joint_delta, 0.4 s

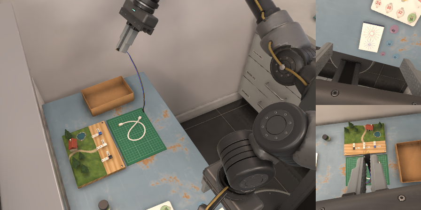R joints 19 116 3 110 -63 19 116, 450 -559 346, 62 5 -79, 8 -100 0, 9. L joints 138 -13 -122 92 -43 45 -159, 452 -71 222, 0 0 -100, 0 -100 0, 110. Torso joints 643. Camera 677 57 807, -32 -59 -74, -87 50 -1

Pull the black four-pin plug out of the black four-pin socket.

R468475477309548548329492 L500501500501500500499500
